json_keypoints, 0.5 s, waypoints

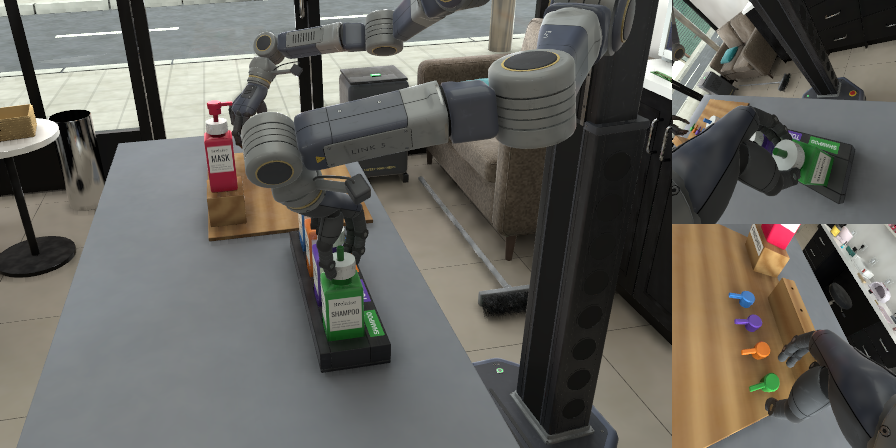R 495 -526 57, 0 0 -100, 74 68 0, 53, tips 15 13 124, 24 81 125, 6 81 125, -10 40 66, -22 39 59. L 485 279 152, 0 -1 -100, 75 66 0, 34, tips 16 -21 124, 24 -70 125, 6 -71 125, -10 -43 56, -22 -42 51. Base. Camera 683 1043 627, -22 -86 -46, -96 26 -3
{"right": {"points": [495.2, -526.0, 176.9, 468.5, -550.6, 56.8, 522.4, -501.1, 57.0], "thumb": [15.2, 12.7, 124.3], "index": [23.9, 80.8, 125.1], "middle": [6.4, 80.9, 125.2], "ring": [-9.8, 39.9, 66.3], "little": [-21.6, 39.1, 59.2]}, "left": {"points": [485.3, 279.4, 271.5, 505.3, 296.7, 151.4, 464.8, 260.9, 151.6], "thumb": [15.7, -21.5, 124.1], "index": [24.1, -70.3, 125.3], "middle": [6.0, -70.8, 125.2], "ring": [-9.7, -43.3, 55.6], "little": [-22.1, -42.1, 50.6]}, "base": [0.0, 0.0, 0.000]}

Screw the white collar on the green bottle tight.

{"right": {"points": [494.6, -525.4, 176.9, 467.8, -550.0, 56.8, 521.7, -500.5, 57.0], "thumb": [15.3, 12.8, 124.3], "index": [23.9, 80.5, 125.1], "ring": [-9.8, 39.9, 65.7], "little": [-21.4, 39.0, 59.2]}, "left": {"points": [485.1, 279.1, 271.9, 499.7, 293.2, 151.9, 470.3, 265.7, 151.8], "thumb": [15.7, -24.5, 124.1], "index": [24.1, -69.3, 125.3], "middle": [6.0, -68.8, 125.2], "ring": [-9.9, -42.6, 55.8], "little": [-21.7, -41.7, 51.0]}}
